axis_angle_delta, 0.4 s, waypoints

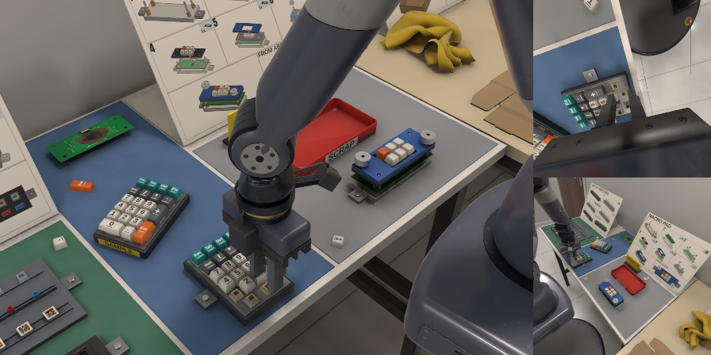R 334 207 847, -2 1 -100, -99 12 2, 24. Base. Camera -10 604 1477, 49 -57 -66, -76 -65 0

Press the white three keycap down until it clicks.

position: 0.9 0.1 0.9; rotation: -0.07 0.75 -0.66 1.5; gripper: 2.8
